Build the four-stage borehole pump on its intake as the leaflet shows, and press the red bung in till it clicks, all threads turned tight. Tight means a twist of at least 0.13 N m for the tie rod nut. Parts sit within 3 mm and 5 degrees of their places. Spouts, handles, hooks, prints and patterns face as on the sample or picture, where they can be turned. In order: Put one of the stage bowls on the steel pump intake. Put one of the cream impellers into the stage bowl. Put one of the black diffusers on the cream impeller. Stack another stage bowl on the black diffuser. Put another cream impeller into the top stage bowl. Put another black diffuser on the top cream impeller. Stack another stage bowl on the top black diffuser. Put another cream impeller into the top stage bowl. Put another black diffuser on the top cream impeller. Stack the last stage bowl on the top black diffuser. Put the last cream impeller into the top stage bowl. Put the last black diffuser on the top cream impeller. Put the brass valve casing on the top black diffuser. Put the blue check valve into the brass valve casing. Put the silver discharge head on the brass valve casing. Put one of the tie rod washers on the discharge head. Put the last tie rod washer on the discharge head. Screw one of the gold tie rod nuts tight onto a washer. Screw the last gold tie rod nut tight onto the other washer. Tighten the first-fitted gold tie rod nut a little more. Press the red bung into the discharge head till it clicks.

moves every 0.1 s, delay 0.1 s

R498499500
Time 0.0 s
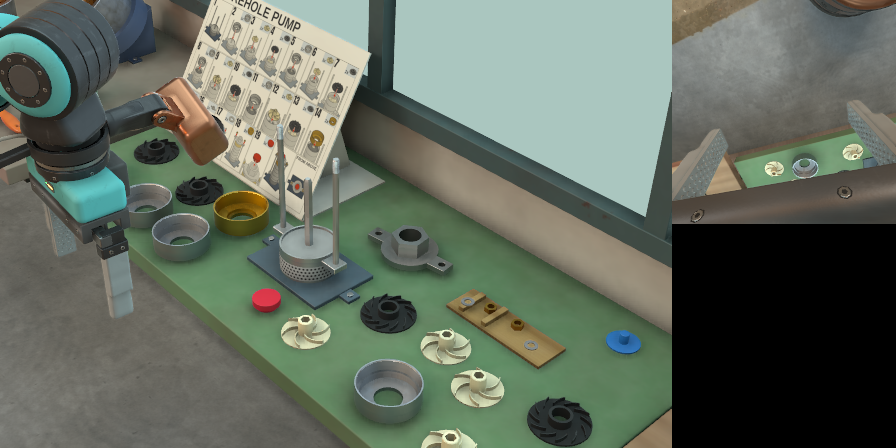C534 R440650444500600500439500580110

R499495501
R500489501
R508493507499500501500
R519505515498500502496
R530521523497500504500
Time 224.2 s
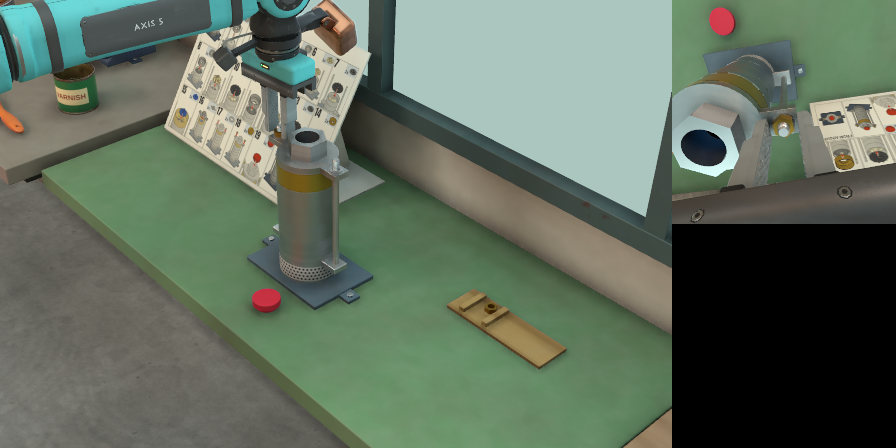C534 R477688584500600500422500563025

R499499500500441500500
R499499500500450500500
R498499500500464500500
R498499500500477501500
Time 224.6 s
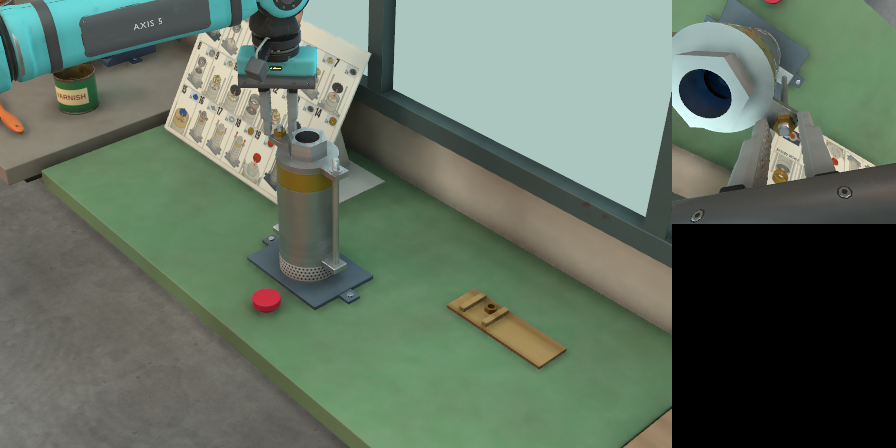C534 R477688584500600500400500499025

R499499500500488501500
hold
hold
R498498499500500500487
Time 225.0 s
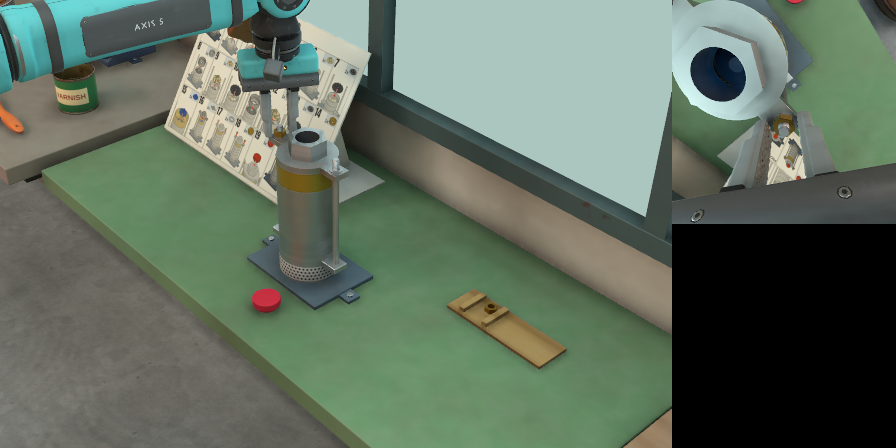C534 R477688584500600500403500478025

hold
hold
R499498500
hold
R499498500500500500494
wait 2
R499498500500523500500
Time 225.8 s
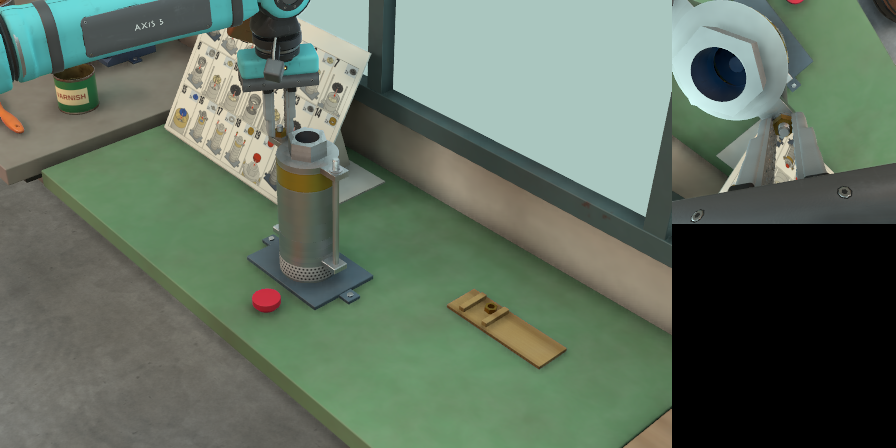C534 R477688584500600500403500478016

R499498500500545499500
R499498500500563499500
R499498500500568499500
R499498500500570499500
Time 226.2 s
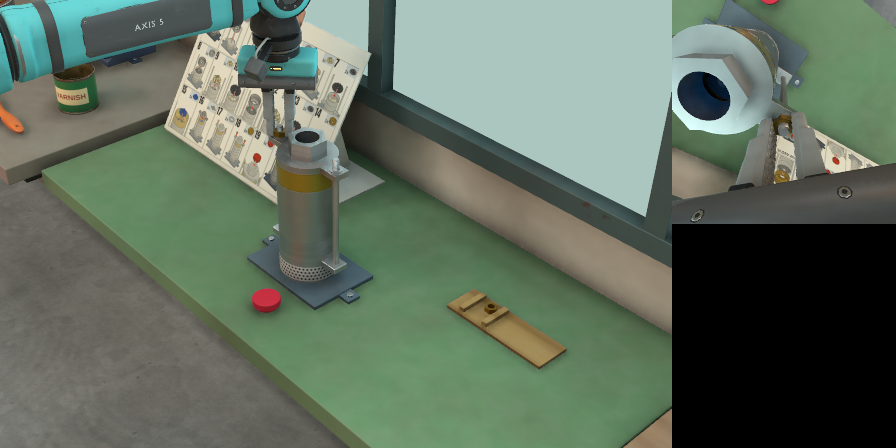C534 R477688584499600500401499517016

R499498500500570499500
R499498500500570499500
R499498500500570500500
R499498500500570500500
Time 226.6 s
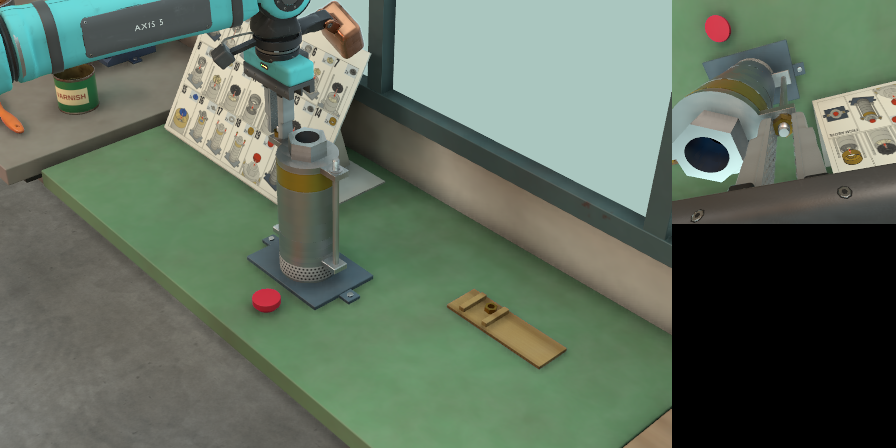C534 R477688584500600500444500583016

R499498500499571500500
R498498500499571500500
R498498500499571500500
R498498500499570500500
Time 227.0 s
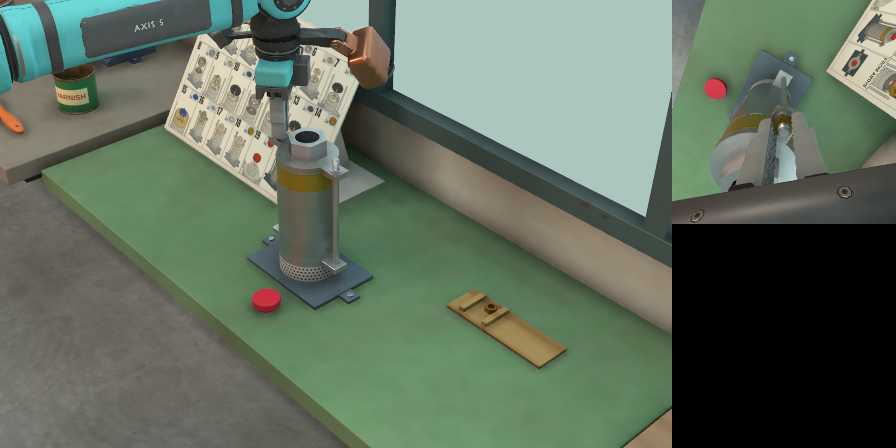C534 R477688583500600500523500597016

R499498500499570500500
R499498500499570500500
R499498500499567500500
R499498501500548500500
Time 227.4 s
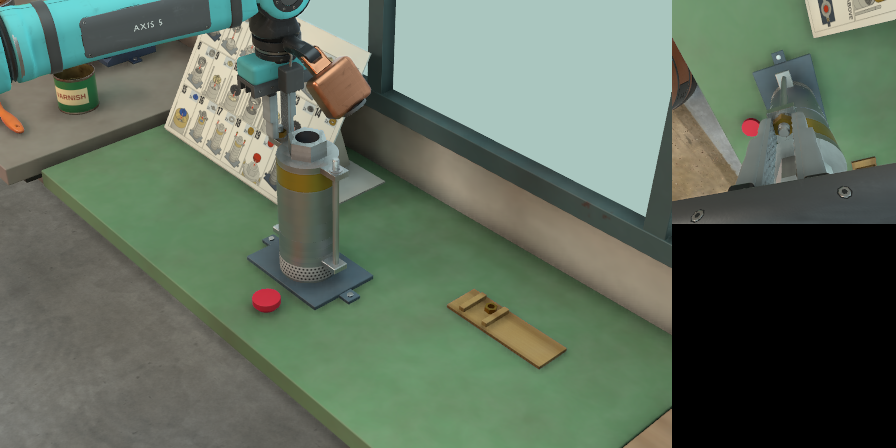C534 R477688583500600500586500551016

R499498501500526500500
hold
hold
hold
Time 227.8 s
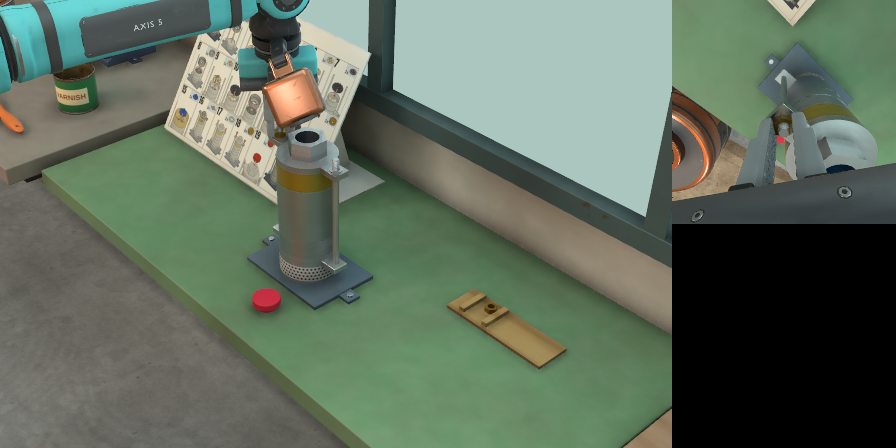C534 R477688583500600500599500511016

hold
R499499500
hold
hold
hold
R499499500500500500500
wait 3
R499499500500500500510
R499499500500500500509
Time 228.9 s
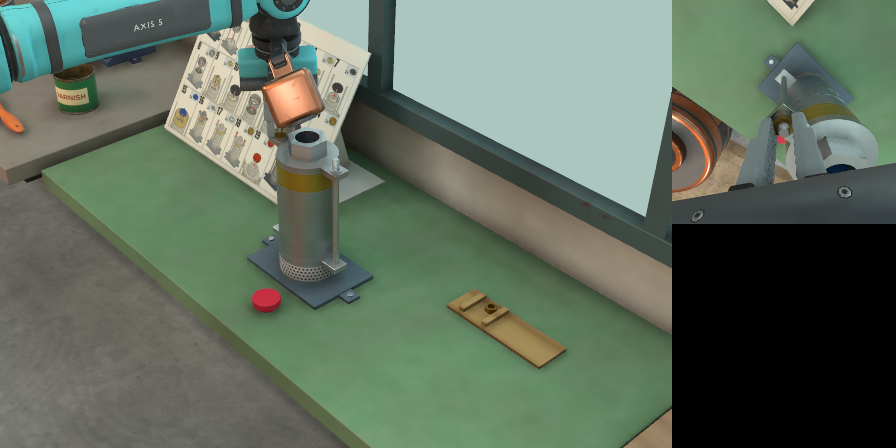C534 R477688583500600500599500510016

hold
hold
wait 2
R498486500
R500474499500499500500
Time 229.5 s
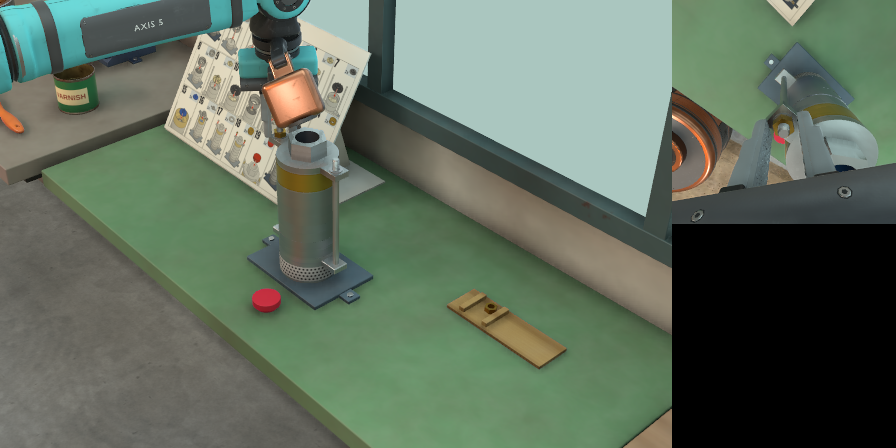C534 R477688583500600500599500510025

R509460495500497500500
R522456489500494500497
R538466481500491500500
R550482474500490500500
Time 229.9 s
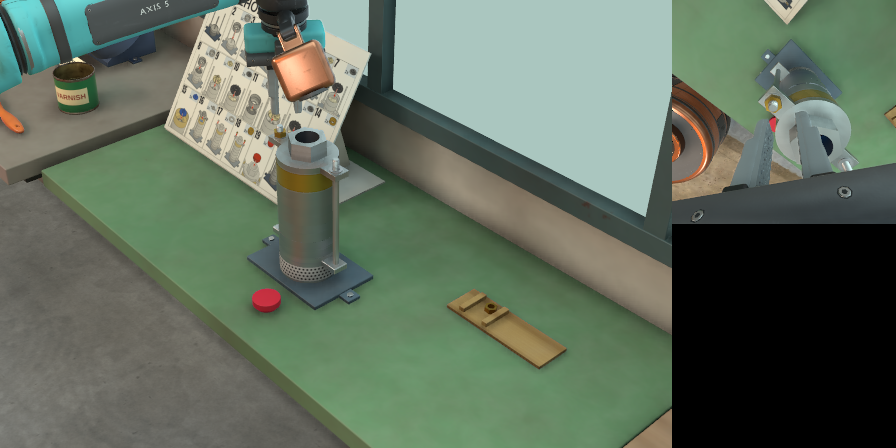C534 R481676581500600500599500514022

R558498470500490500500
R560509468500490500500
R560517468500490500500
R558523469500490499500
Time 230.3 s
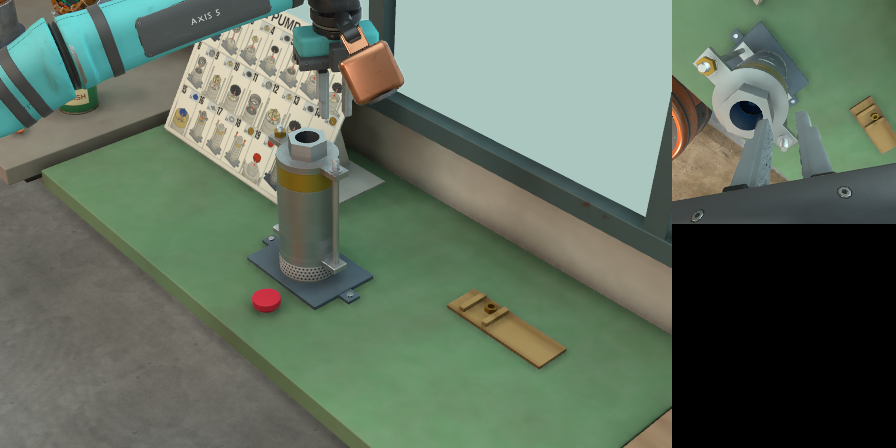C534 R500676572499600500597501526022

R557527470500490499500
R555530471500490499500
R554533473500490500500
R552536473500490500500
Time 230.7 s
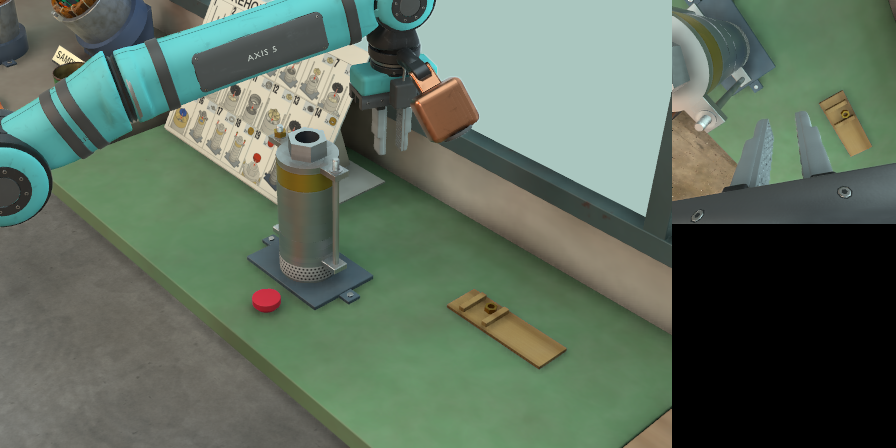C534 R520685562500600500593500537022

R550539474500490500500
R548542474500490499500
R545545476500490499500
R543548477500491499500
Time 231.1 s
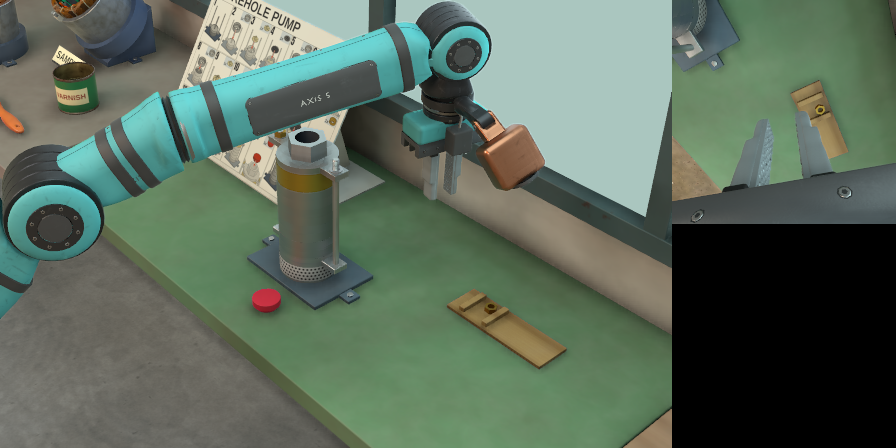C534 R537698554499600500588500548022

R539552480500490499500
R535555482500490500500
R528557485500490500500
R522557489500491500500
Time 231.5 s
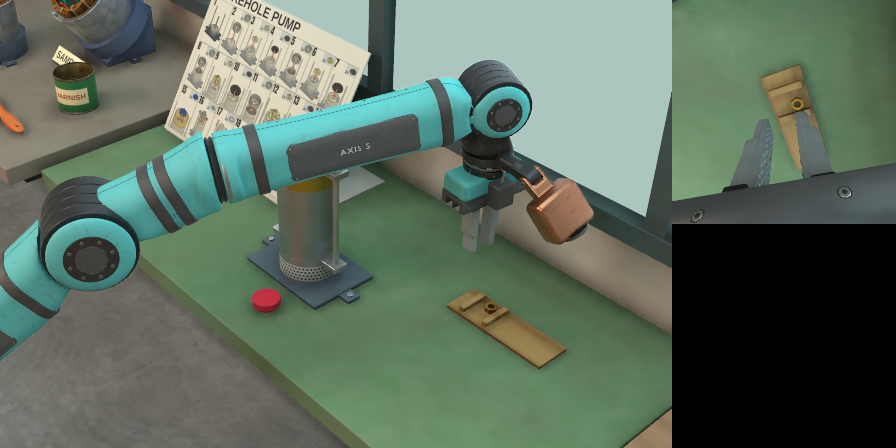C534 R550716547500600500582500558022

R513548492500493499500
R507536495500495499500
R501520498
hold
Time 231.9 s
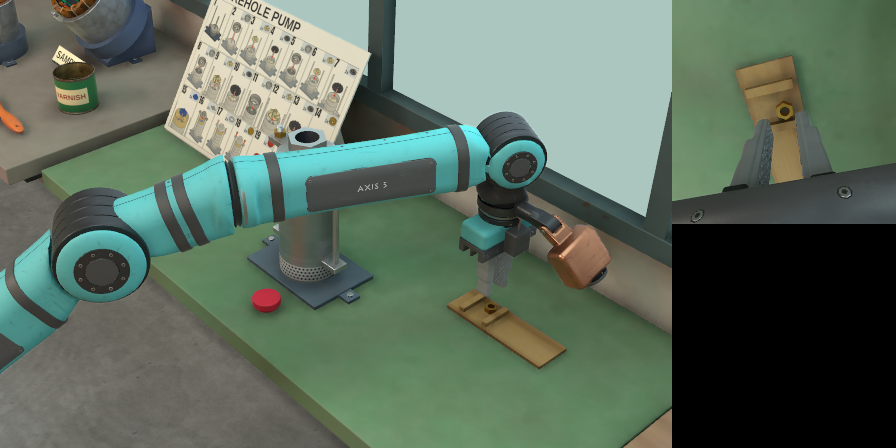C534 R555732544499600500577500564022

hold
R499499500
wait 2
R499505500
R499512500
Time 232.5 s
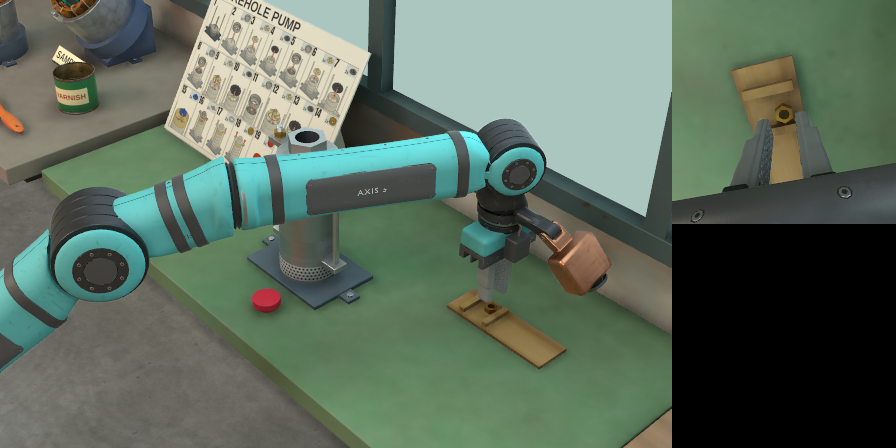C534 R556734544500600500576500564022

R499518500
R499518500
R498512500
hold
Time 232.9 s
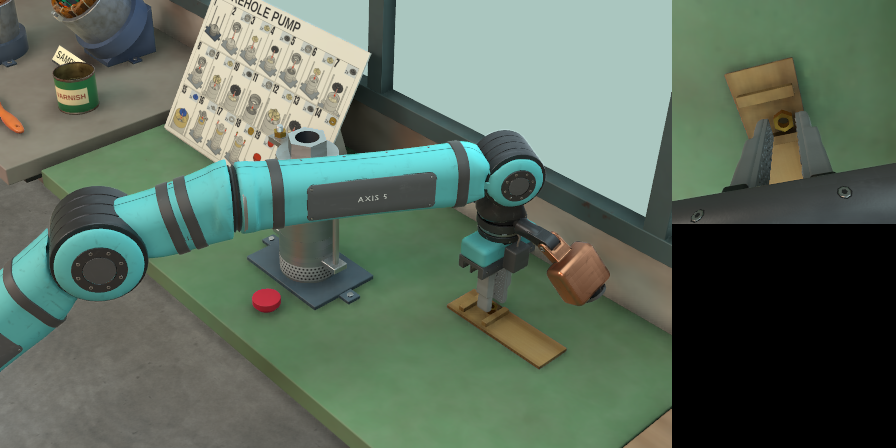C534 R556739544500600500576500564022

hold
R499499501499500500489
hold
hold
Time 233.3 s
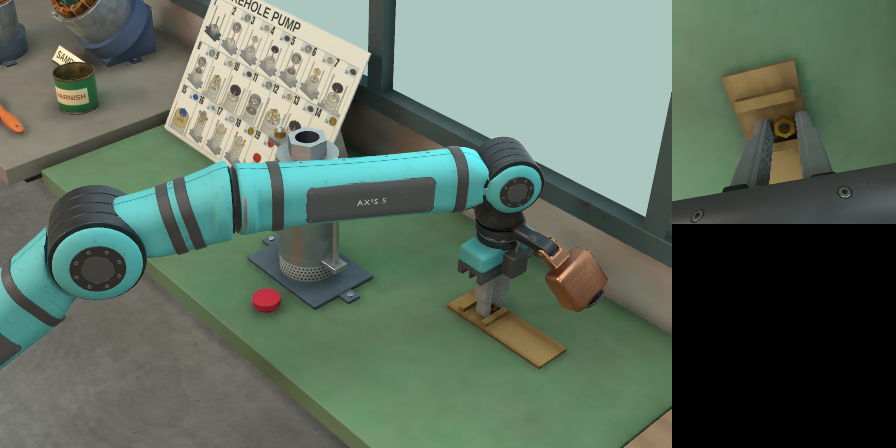C534 R555741544500600500576500564016

hold
R499498500500500499493
R499498500500500499504
hold
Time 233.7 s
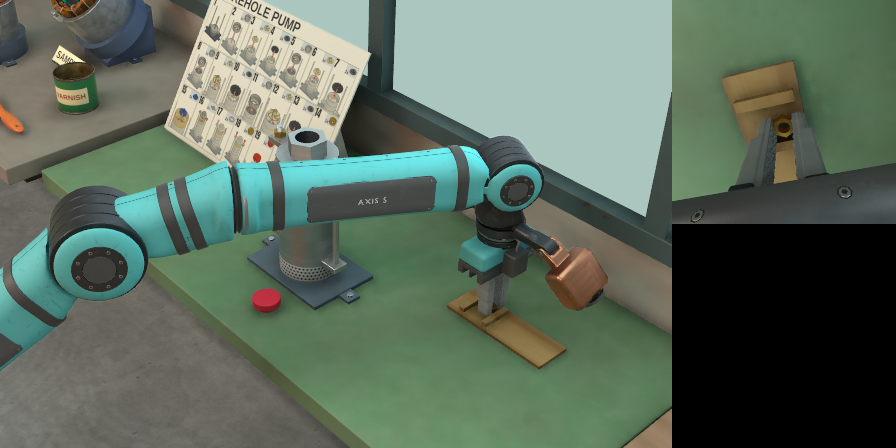C534 R556741545500600500576500564016

hold
hold
hold
R498489500
R497479500500499500500
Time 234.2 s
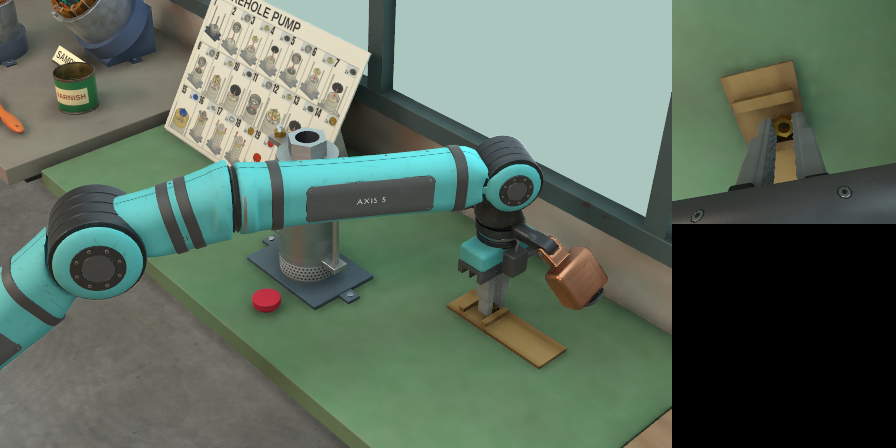C534 R556741545500600500576500564016

R492469500500498500500
R486464500500496500500
R475457503500494500500
R466452505500492500500
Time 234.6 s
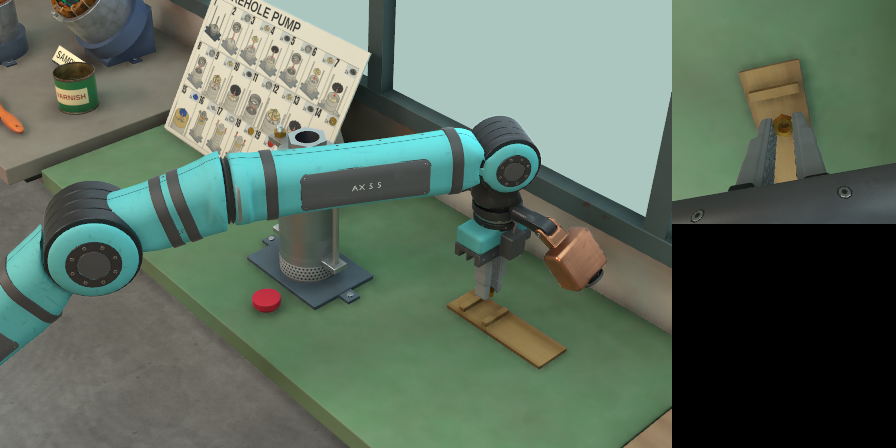C534 R553732545500600500575500567016

R459447508500490500500
R456447510500490500500
R455448512500490500500
R454449513500490500500
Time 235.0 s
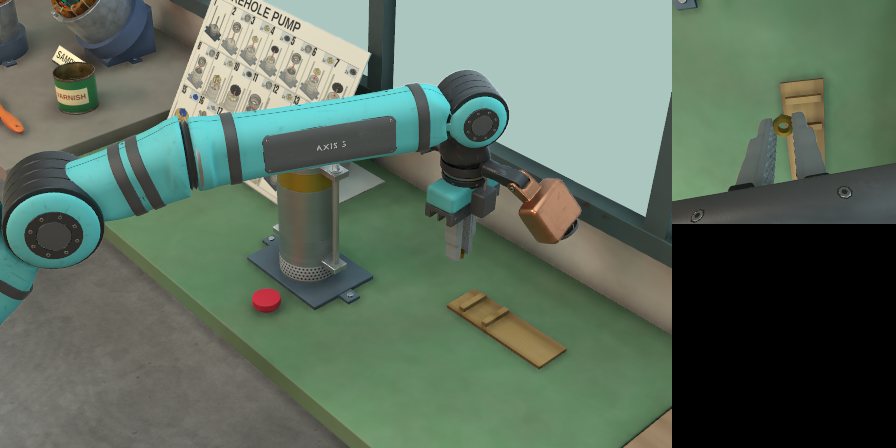C534 R540715547500600500567500574016

R453449513500489500500
R452450513500489500500
R451452513500490500500
R450453514500490501500
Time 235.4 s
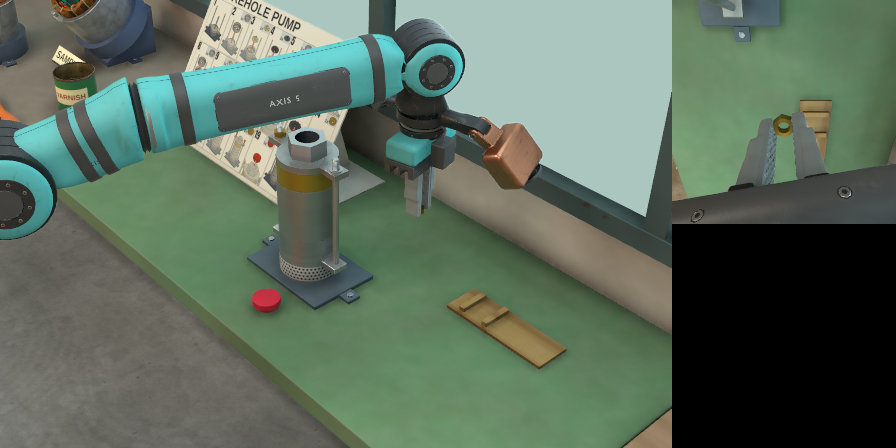C534 R525699551501600500557500582016

R449454515500490501500
R449456515501490500500
R450463516500490500500
R454473514500491500500
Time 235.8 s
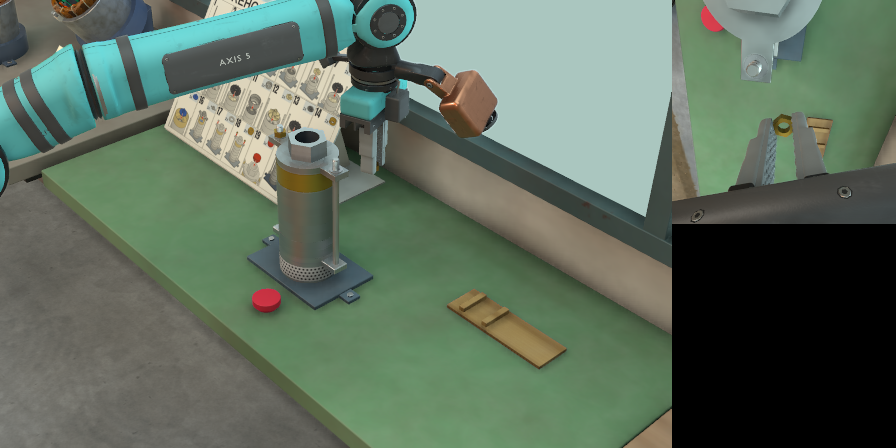C534 R509684556500600500547500588016

R466489510500494500500
R479503507500496500500
R490507503
R496505501
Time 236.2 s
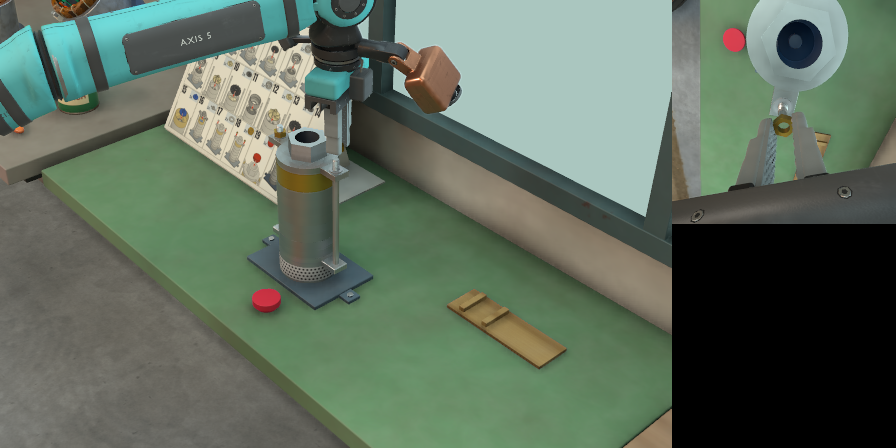C534 R498681559500600500541500591016

hold
hold
R498499500
R499501500
R499503500
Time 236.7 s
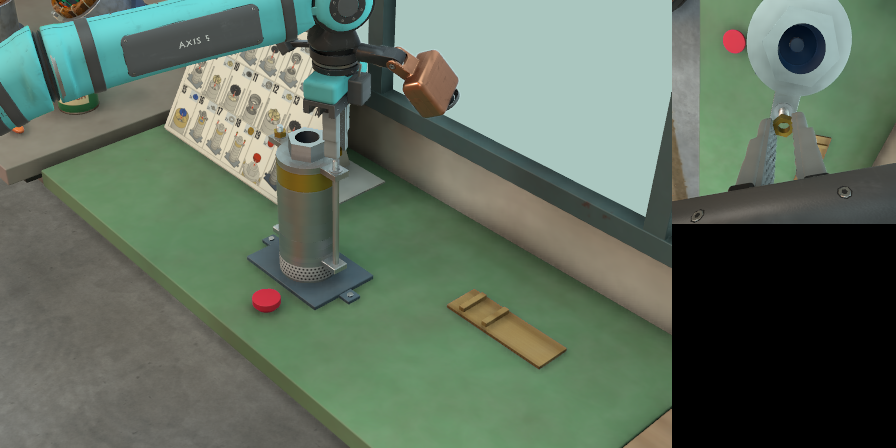C534 R498682559500600500541500591016

R499504500
R499504500
R499504500
R499504500
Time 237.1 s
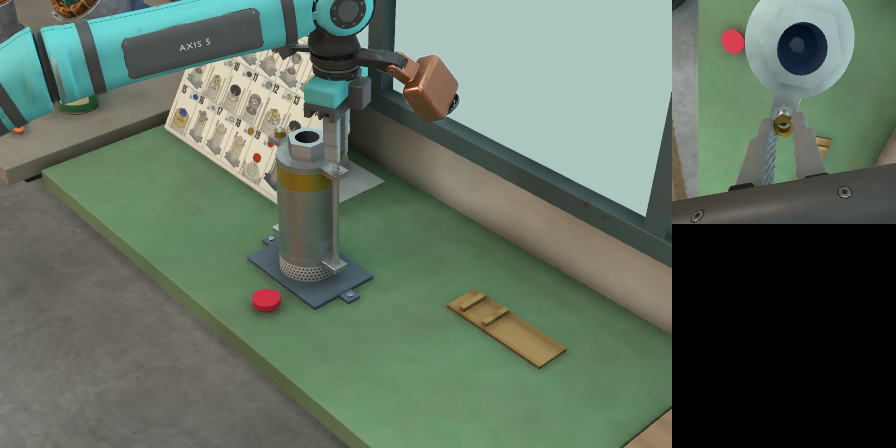C534 R498684559500600500541500591016

R498504500
R498505500
R498505500
R498504500
